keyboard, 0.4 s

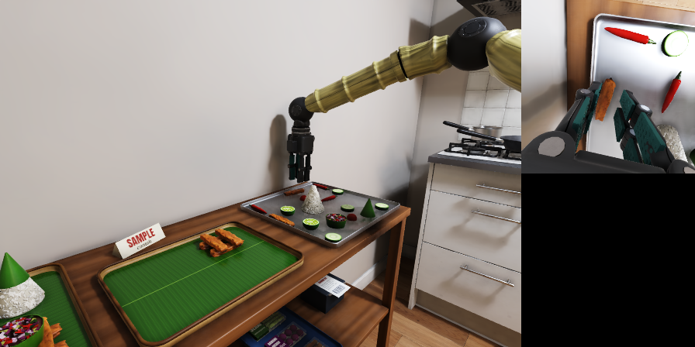R 139 275 999, 0 100 0, 55 0 -84, 32. Camera 1195, 0 26 97, 100 0 0

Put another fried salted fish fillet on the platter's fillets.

> d4 f32 w3
